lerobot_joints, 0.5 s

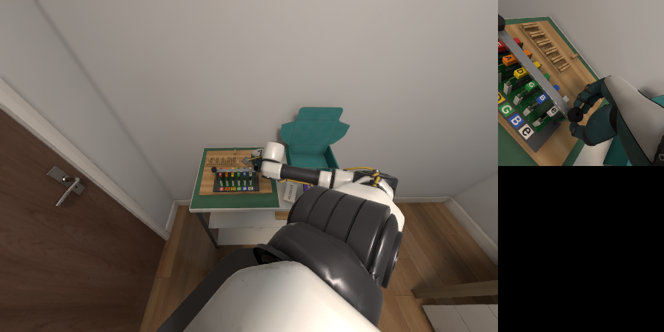R joints -25 57 111 19 -55 59, 368 -479 125, -1 -1 -100, 89 -46 0, 23, tips 15 27 124, 24 66 125, 5 65 125, -10 43 56, -22 41 51. Torso joints 456. Base. Head -47 49. Camera 41 -64 753, 44 -48 -76, -74 -68 0
{"j1.pos": -24.5, "j2.pos": 57.4, "j3.pos": 111.4, "j4.pos": 19.5, "j5.pos": -55.4, "j6.pos": 58.8, "grip.pos": 24, "thumb_x.pos": 15.1, "thumb_y.pos": 27.4, "thumb_z.pos": 123.9, "index_x.pos": 24.2, "index_y.pos": 66.3, "index_z.pos": 125.0, "middle_x.pos": 5.4, "middle_y.pos": 64.7, "middle_z.pos": 124.5, "ring_x.pos": -10.1, "ring_y.pos": 42.9, "ring_z.pos": 55.8, "little_x.pos": -21.7, "little_y.pos": 41.4, "little_z.pos": 50.9, "t1.pos": 456.3, "forward.pos": 0.0, "left.pos": 0.0, "turn_left.pos": 0.0, "pan.pos": -47.4, "tilt.pos": 49.4}

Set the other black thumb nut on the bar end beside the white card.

{"j1.pos": -37.9, "j2.pos": 80.6, "j3.pos": 106.4, "j4.pos": 52.3, "j5.pos": -21.2, "j6.pos": 23.7, "grip.pos": 26, "thumb_x.pos": 15.0, "thumb_y.pos": 26.9, "thumb_z.pos": 124.7, "index_x.pos": 24.2, "index_y.pos": 66.0, "index_z.pos": 125.0, "middle_x.pos": 6.4, "middle_y.pos": 66.7, "middle_z.pos": 124.6, "ring_x.pos": -10.0, "ring_y.pos": 41.8, "ring_z.pos": 60.7, "little_x.pos": -22.0, "little_y.pos": 40.5, "little_z.pos": 54.7, "t1.pos": 456.3, "forward.pos": 0.0, "left.pos": 0.1, "turn_left.pos": 0.0, "pan.pos": -47.4, "tilt.pos": 49.4}
